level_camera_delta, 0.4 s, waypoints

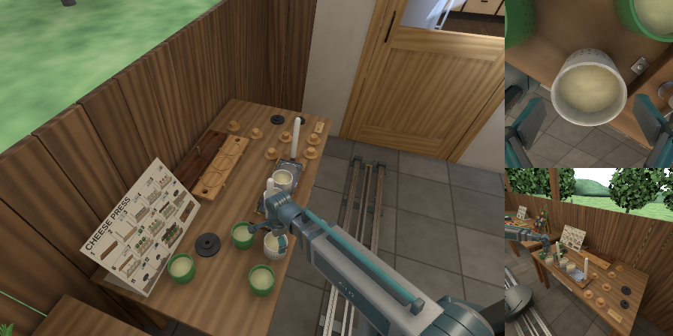R 78 946 517, 0 100 0, -32 0 95, 96. Base. Camera 1030, -1 73 68, 100 1 0

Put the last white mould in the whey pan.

R500531500500500500500
